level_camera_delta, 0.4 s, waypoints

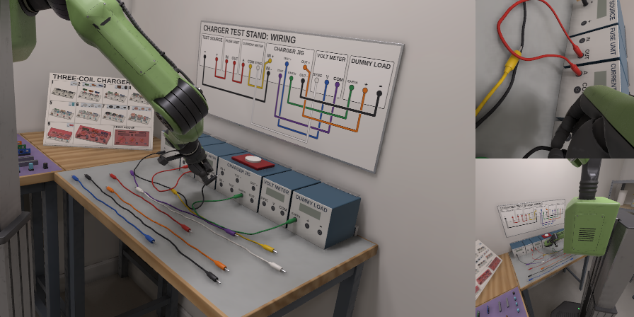R -37 481 1196, 61 79 -1, -18 15 97, 0, tips 17 38 106, 19 53 108, 7 44 66, -10 42 58. Base. Camera 536, 3 31 95, 99 -11 0

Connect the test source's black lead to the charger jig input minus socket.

R530528449508497528501t501504498i501496498m500500500r500500500 B500500500
